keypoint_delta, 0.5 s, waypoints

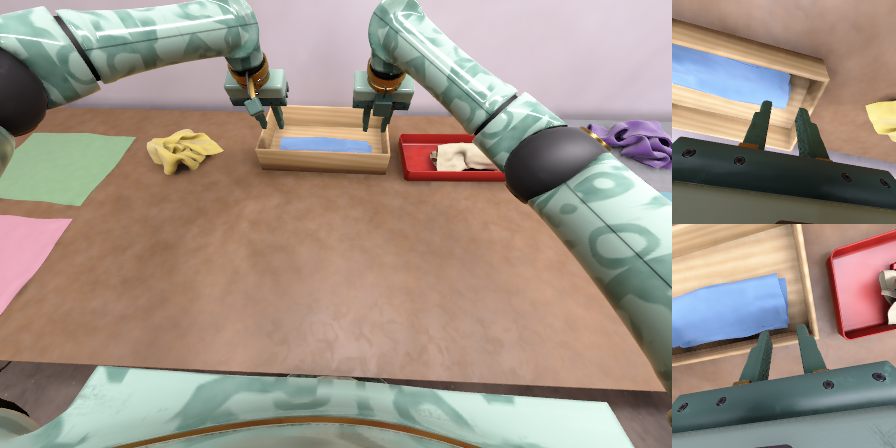R 89 348 493, 0 97 26, 100 1 -5, 31. L -150 350 507, 4 97 26, -100 3 5, 30. Base. Camera 481, 0 84 54, 100 0 0

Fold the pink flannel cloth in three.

R500500500 L500500500 B496526501
